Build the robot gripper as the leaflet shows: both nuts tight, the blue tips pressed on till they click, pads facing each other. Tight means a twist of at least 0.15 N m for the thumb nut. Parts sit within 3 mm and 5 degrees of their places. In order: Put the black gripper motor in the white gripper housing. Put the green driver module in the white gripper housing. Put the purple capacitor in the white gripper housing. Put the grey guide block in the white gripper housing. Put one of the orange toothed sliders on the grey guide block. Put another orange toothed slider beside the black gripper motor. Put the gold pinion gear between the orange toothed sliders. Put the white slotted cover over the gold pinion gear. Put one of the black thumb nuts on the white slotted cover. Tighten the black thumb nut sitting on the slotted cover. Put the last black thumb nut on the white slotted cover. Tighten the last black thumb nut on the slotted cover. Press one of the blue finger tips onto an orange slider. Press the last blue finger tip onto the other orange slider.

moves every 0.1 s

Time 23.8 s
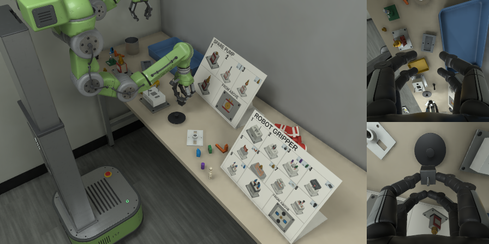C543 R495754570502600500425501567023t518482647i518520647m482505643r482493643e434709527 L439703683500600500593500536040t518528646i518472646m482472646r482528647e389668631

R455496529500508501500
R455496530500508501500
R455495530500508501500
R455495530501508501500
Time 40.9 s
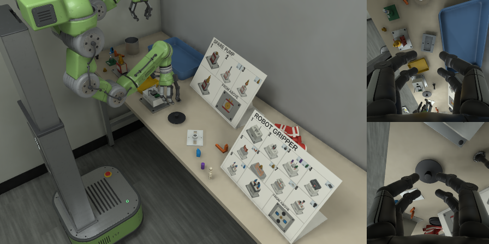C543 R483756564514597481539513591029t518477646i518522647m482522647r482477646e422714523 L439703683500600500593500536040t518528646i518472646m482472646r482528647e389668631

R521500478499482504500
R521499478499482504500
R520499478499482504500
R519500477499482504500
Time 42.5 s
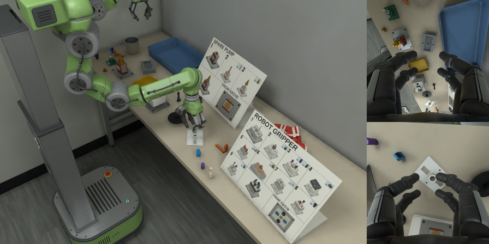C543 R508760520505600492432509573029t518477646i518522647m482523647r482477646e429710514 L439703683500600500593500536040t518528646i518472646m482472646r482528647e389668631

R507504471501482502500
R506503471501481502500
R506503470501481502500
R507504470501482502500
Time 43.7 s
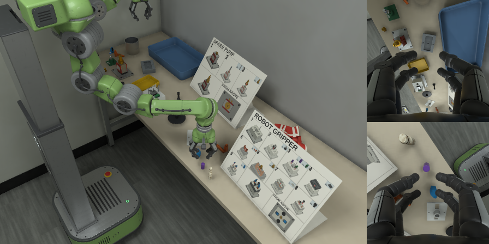C543 R517765484499600500400499501029t518477646i518523647m482523647r482477646e442705502 L439703683500600500593500536040t518528646i518472646m482472646r482528647e389668631

hold
hold
R499499500500500499500
hold
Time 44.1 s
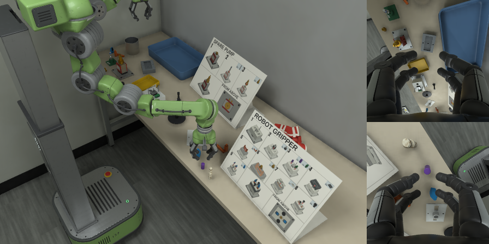C543 R517765483500600500400500500029t518477646i518523647m482523647r482477646e442705502 L439703683500600500593500536040t518528646i518472646m482472646r482528647e389668631

R499499500
hold
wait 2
R499499501
hold
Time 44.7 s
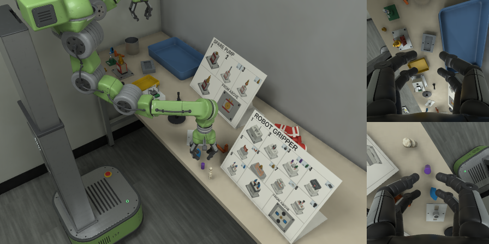C543 R517765484500600500400500500029t518477646i518523647m482523647r482477646e442705502 L439703683500600500593500536040t518528646i518472646m482472646r482528647e389668631

hold
hold
R499504500
R499510501
R499515501499500500500
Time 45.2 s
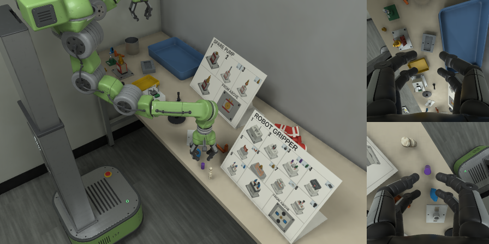C543 R517768484500600500400500500029t518477646i518523647m482523647r482477646e442706502 L439703683500600500593500536040t518528646i518472646m482472646r482528647e389668631

R499518500
R499516500
R498512500
hold
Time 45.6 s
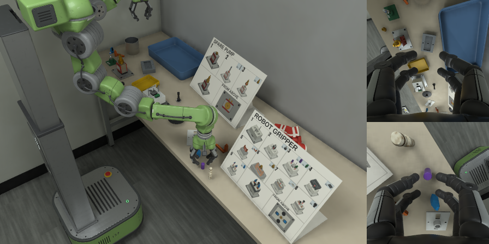C543 R517775484499600499400499500029t518477646i518523647m482523647r482477646e442708502 L439703683500600500593500536040t518528646i518472646m482472646r482528647e389668631

R499501499
hold
Rt500502500i500497500m500497500r500502500
Rt500504500i500495500m500495500r500504500
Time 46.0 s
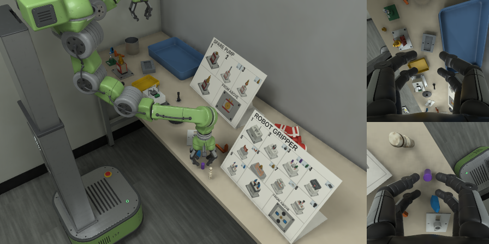C543 R517775484500600499400500500027t518478646i518521647m482521647r482478646e442708502 L439703683500600500593500536040t518528646i518472646m482472646r482528647e389668631

Rt500504500i500495500m500495500r500504500
Rt500504500i500495500m500495500r500504500
Rt500504500i500495500m500495500r500504500
Rt500504500i500495500m500495500r500504500
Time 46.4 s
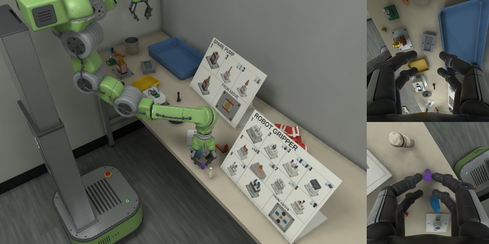C543 R517775484500600499400500500015t518484646i518515647m482515647r482483646e442708502 L439703683500600500593500536040t518528646i518472646m482472646r482528647e389668631

Rt500504500i500495500m500495500r500504500
Rt500502500i500499500m500495500r500504500
Rt500499500m500495500r500504500
Rm500495500r500504500
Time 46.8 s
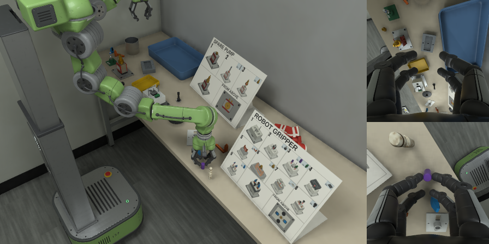C543 R517775484500600499400500500014t518484647i518515647m482509647r482487646e442708502 L439703683500600500593500536040t518528646i518472646m482472646r482528647e389668631

Rm500495500r500504500
Rm500495500r500504500
Rr500505500
Rr500505500
Ri500498499r500503500
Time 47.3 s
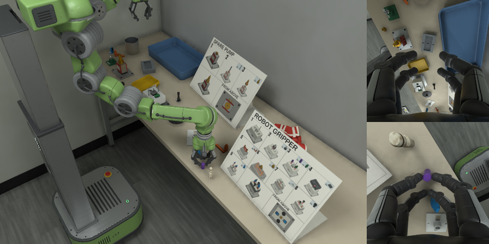C543 R517775484500600499400500500015t518484647i518514647m482506647r482492647e442708502 L439703683500600500593500536040t518528646i518472646m482472646r482528647e389668631

Rt500506498i500490496m500490495r500508496
Rt500512495i500482492m500481490r500516491
Rt500517493i500477489m500476486r500522487
R499498500t500516493
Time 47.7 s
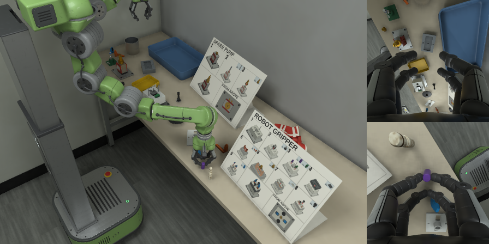C543 R517775484500600499400500500010t518485646i518512646m482504646r482493646e442708502 L439703683500600500593500536040t518528646i518472646m482472646r482528647e389668631

R499494500
R499488500
R499481500
R498476500
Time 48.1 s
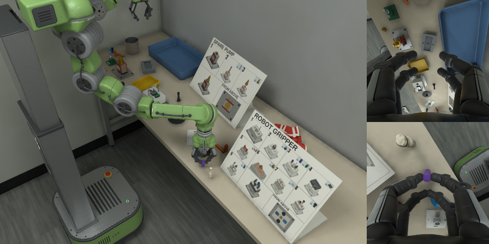C543 R517770484500600499400500500010t518486646i518512646m482504646r482494646e442707502 L439703683500600500593500536040t518528646i518472646m482472646r482528647e389668631

R498479500
R499485500
R499493500
hold
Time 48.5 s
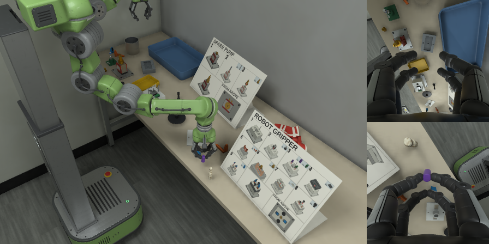C543 R517764484500600499400500500010t518486646i518512646m482504646r482494646e442705502 L439703683500600500593500536040t518528646i518472646m482472646r482528647e389668631

hold
R497497508500499500500
R494494517
R489489531500498500500
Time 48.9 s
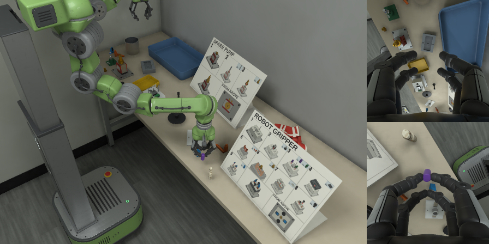C543 R516763488500600499400500499010t518486646i518512646m482504646r482494646e440705504 L440703683500600500593500536040t518528646i518472646m482472646r482528647e389668631

R486485543501497500500
R485484549501496499500
R485484550500496499500
R485484550500497500500
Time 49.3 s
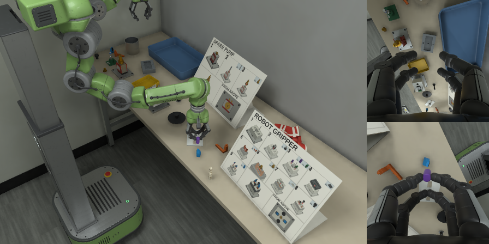C543 R511756508501600499400501494010t518486646i518512646m482504646r482494646e433705510 L439703683500600500593500536040t518528646i518472646m482472646r482528647e389668631

R485484550501497501500
R485484550501496500500
R484484550501496500500
R484484551501497500500
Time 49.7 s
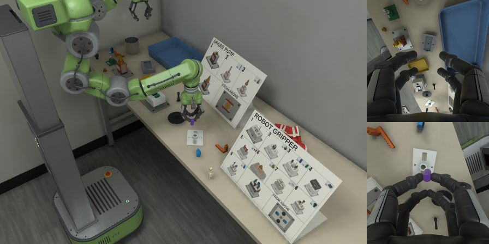C543 R505749530502600499401502489010t518486646i518512646m482504646r482494646e430704515 L439703683500600500593500536040t518528646i518472646m482472646r482528647e389668631

R483485551501497500500
R480487549501496500500
R476488548501496500500
R471491546501496500500
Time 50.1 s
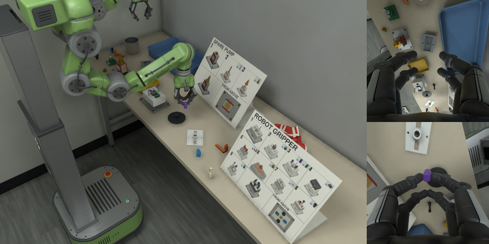C543 R497744552503600499401502484010t518486646i518512646m482504646r482494646e428702520 L439703683500600500593500536040t518528646i518472646m482472646r482528647e389668631

R468494543501496500500
R464497541501497500500
R461498539501497500500
R461499538501496501500
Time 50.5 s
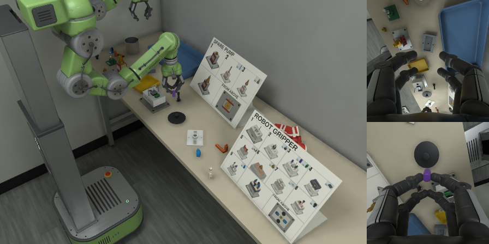C543 R482742571503600500402503478010t518486646i518512646m482504646r482494646e423703523 L439703683500600500593500536040t518528646i518472646m482472646r482528647e389668631

R461499537501496501500
R461500538501497500500
R461500538501497500500
R461501538501496500500
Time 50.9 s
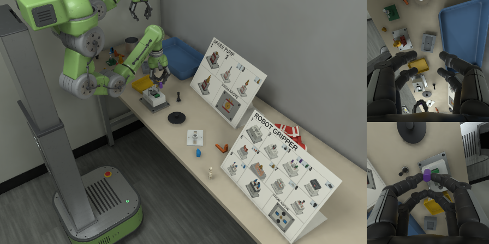C543 R465742588504600500404504473010t518486646i518512646m482504646r482494646e421704528 L439703683500600500593500536040t518528646i518472646m482472646r482528647e389668631

R462506536501496500500
R469520529e496508511
R477532521501498501500
R488531511
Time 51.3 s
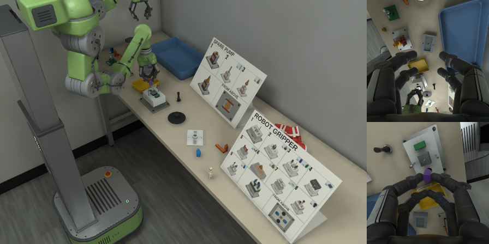C543 R452750602504600500405504469010t518486646i518512646m482504646r482494646e419707533 L439703683500600500593500536040t518528646i518472646m482472646r482528647e389668631

R496522503
R500511499
hold
R500500498
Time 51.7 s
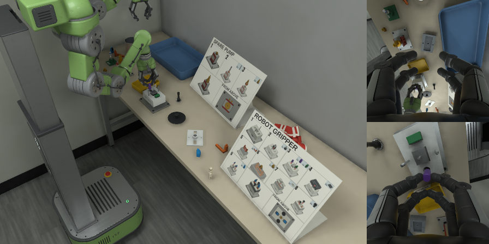C543 R451756603503600501405503469010t518486646i518512646m482504646r482494646e419710533 L439703683500600500593500536040t518528646i518472646m482472646r482528647e389668631

hold
hold
hold
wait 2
R501499498
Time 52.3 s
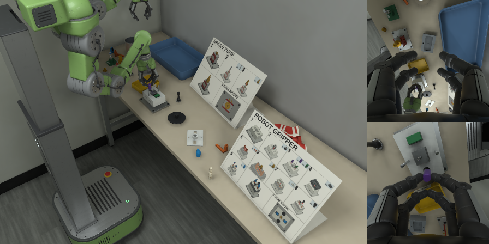C543 R451757603503600501405503469010t518486646i518512646m482504646r482494646e418710533 L439703683500600500593500536040t518528646i518472646m482472646r482528647e389668631

hold
Ri500479491
hold
hold
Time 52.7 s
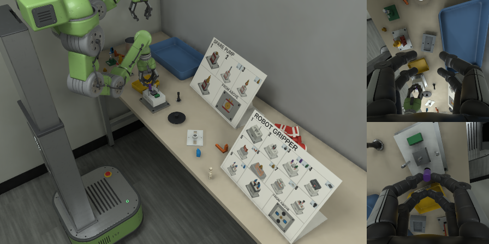C543 R451757603503600501405504469010t518486646i518512646m482504646r482494646e419710533 L439703683500600500593500536040t518528646i518472646m482472646r482528647e389668631

R500503499500500499500
R500505500
R500506500
R500506499
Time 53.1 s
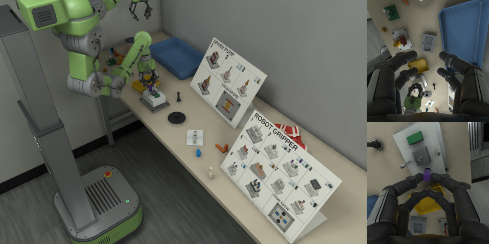C543 R451759603504600501405504469010t518486646i518512646m482504646r482494646e418711533 L439703683500600500593500536040t518528646i518472646m482472646r482528647e389668631

R500507499
R499508499
R499510498
R500508499
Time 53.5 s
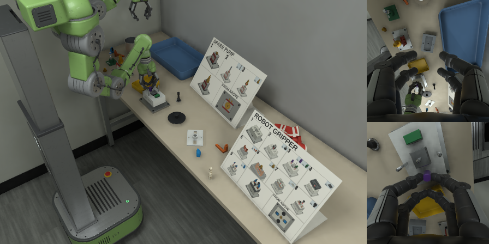C543 R451762603504600501405504469010t518486646i518512646m482504646r482494646e418712533 L439703683500600500593500536040t518528646i518472646m482472646r482528647e389668631

R500505499
hold
hold
Rt500508497i500489495m500488494r500511495
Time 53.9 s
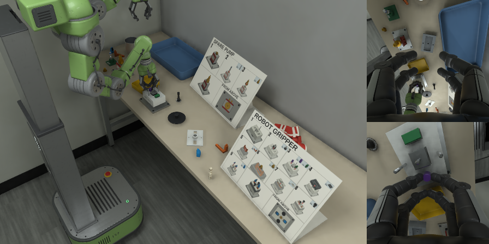C543 R451764603504600501405504469010t518486646i518512646m482504646r482494646e418713532 L439703683500600500593500536040t518528646i518472646m482472646r482528647e389668631

Rt500501500i500499500m500499500r500501500
Rt500499500i500501500m500501500r500499500
Rt500499500i500502500m500502500r500499500
Rt500498499i500502500m500502499r500498499
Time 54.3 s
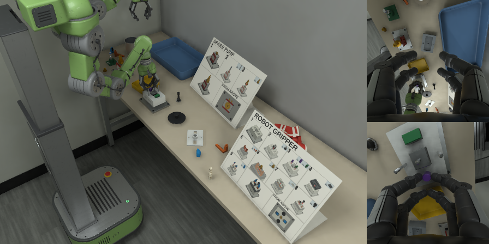C543 R451764603504600501405504469014t518483647i518514646m482506647r482491646e418713532 L439703683500600500593500536040t518528646i518472646m482472646r482528647e389668631

Rt500498499i500503500m500502499r500498499
Rt500493500i500508500m500510500r500489500
Ri500509500m500514500
Rt500497501i500508501
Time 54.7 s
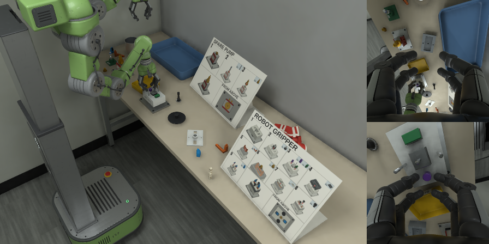C543 R451764603504600501405504469027t518477646i518520646m482516646r482482646e418713532 L439703683500600500593500536040t518528646i518472646m482472646r482528647e389668631

Rt500501500i500506500
R500495499t500503500 L500503498500498500500t500506500i500494500m500494500r500506500
R500488499i500503501r500499500 L500509497500493500500t500511500i500488500m500488500r500512500e500508500
R507478498501503500500i500498500 L500516496500488500500t500516500i500484500m500484500r500516500e500513499
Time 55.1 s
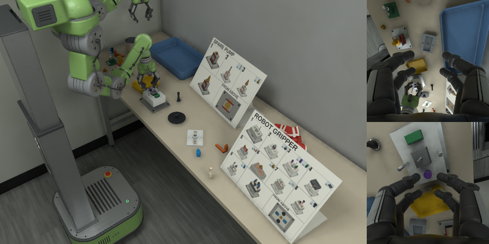C543 R452760603504600501405504469029t518480646i518524647m482521646r482480646e418712533 L439706683500600500591500543055t518536647i518465646m482465646r482535647e389670631

R519470497501508500500i500497500e503493502 L501523495500485500500t500517500i500482500m500482500r500518500e499517497
R529465496500513500500i500497500e514487513 L501527495500483500500t500518500i500482500m500482500r500518500e499520496
R536464496499515501500i500498500e518482517 L502527495500481500500t500517500i500482500m500482500r500518500e499520496
R539464496500516501500e521478515 L502526496501481500500t500514500i500482500m500482500r500518499
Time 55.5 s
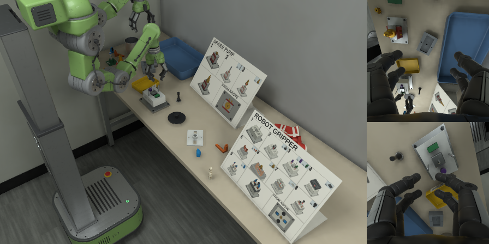C543 R465745602504600501401504488025t518480646i518521646m482521646r482480646e424706536 L440718681500600500576500565100t518559647i518442647m482442647r482558647e389678629

R540464495500516501500e512488508 L501527495501482500500t500511500i500487500m500487500r500513499e498518496
R539464495500516500500 L501526495500482499500t500507500
R539464495500517500500 L501526495500482499500t500504500r500503500
R539464495500517500500 L501526495500482500500
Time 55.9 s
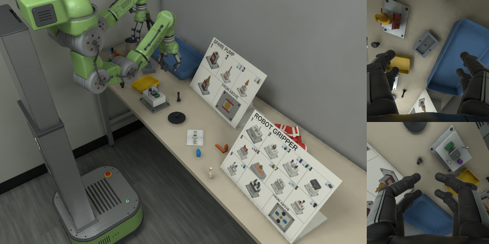C543 R483730600503600501401503514025t518480646i518521646m482521646r482480646e434697542 L441730680500600500555500583120t518568647i518432647m482432647r482568646e388687627

R539464495500516500500 L501527495500482500500
R539464495500516500500 L501527496500481500500
R538465495500516500500 L501527496501481500500
R538465495501516500500 L501527495501482500500
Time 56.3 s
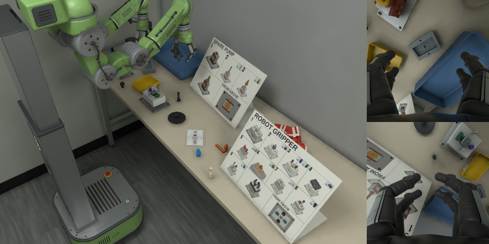C543 R500715598502600501407502537025t518480646i518521646m482521646r482480646e445683547 L442743678500600500530500596120t518568647i518432647m482432647r482568647e387695626

R538464494501516500500 L501526495500482499500
R537466490500517500500 L501526495500482499500
R534471484500517500500 L501527495500482500500
R530477476501518500500 L500527495500482500500
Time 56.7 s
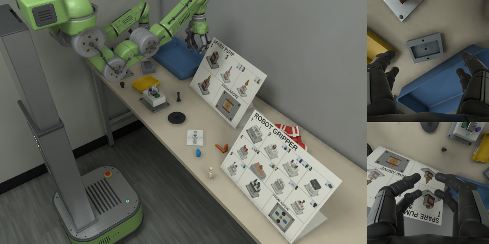C543 R516701592501600500420501560025t518480646i518521646m482521646r482480646e457669549 L443755677500600500502500600120t518568647i518432647m482432647r482568647e387702624

R526484467501518500500 L500526495500482499500
R521491459500517499500 L501523495501483499500
R516498453500516499500e501489476 L501518496501486500500e500506499
R513502449500517500500 L499512497500491500500e501505500
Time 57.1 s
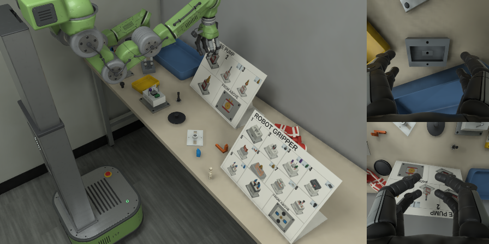C543 R525698574502600501438501579025t518480646i518521646m482521646r482480646e460663540 L443765675500600500479500598120t518568647i518432647m482432647r482568647e386706623

R512503448500517500500 L499505499
R512504449500516501500
R512504450500516501500
R512505449499516500500
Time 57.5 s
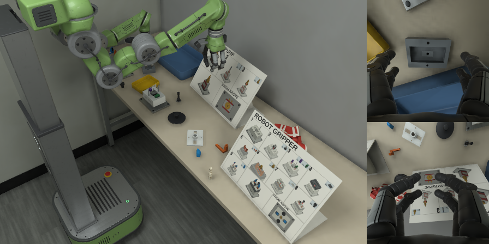C543 R530701551501600501460499592025t518480646i518521646m482521646r482480646e460665529 L443765675500600500478500598120t518568647i518432647m482432647r482568647e386707623

R512504448499516500500e505499479 Le501500501
R512503449499516501500
R511503451500516501500
R509503459500513500500
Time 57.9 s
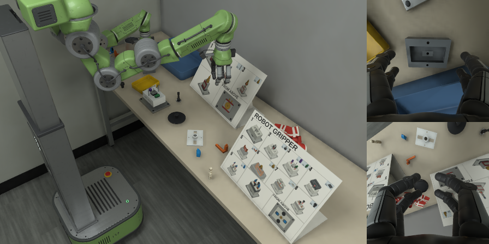C543 R535703529500600501483499599025t518480646i518521646m482521646r482480646e462665519 L443765675500600500478500598120t518568647i518432647m482432647r482568647e386707623

R506502472499509499500
R503500484499505499500
hold
hold
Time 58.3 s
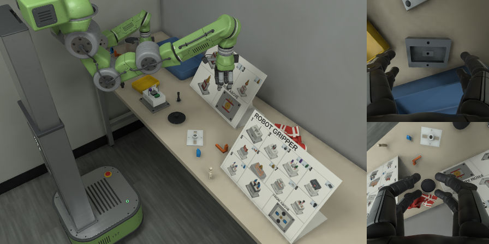C543 R537703524501600501489499599025t518480646i518521646m482521646r482480646e464666516 L443765675500600500478500598120t518568647i518432647m482432647r482568647e386707623

hold
R498499500
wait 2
R497499500
hold
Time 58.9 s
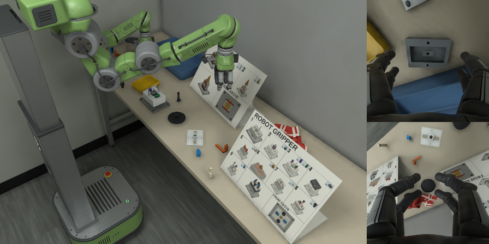C543 R536703524501600500489500599025t518480646i518521646m482521646r482480646e463666516 L443765675500600500478500598120t518568647i518432647m482432647r482568647e386707623

hold
R498499500
hold
L499500499
L499506499
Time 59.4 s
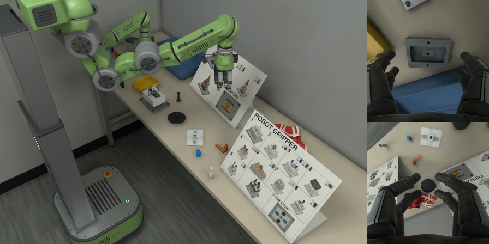C543 R536703524501600500489500599025t518480646i518521646m482521646r482480646e463666516 L443766675500600500478500598120t518568647i518432647m482432647r482568647e386707623

L498514500
L498519500
L499521500
L499519500
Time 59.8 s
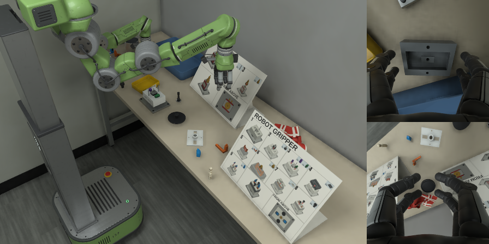C543 R536703524501600500489500599025t518480646i518521646m482521646r482480646e463666516 L443774675500600500478500598120t518568647i518432647m482432647r482568647e386708623

L499516499
L499508500
L499502500
hold
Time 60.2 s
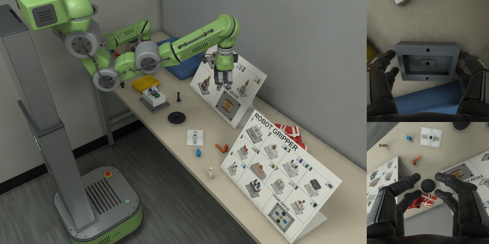C543 R536703524501600500489500599025t518480646i518521646m482521646r482480646e463666516 L443778675500600500478500598120t518568647i518432647m482432647r482568647e386709623

Lt500497500i500503500m500503500r500497500
Lt500491500i500508500m500508500r500492500
Lt500488500i500512500m500512500r500488500
Lt500491500i500511500m500511500r500489500
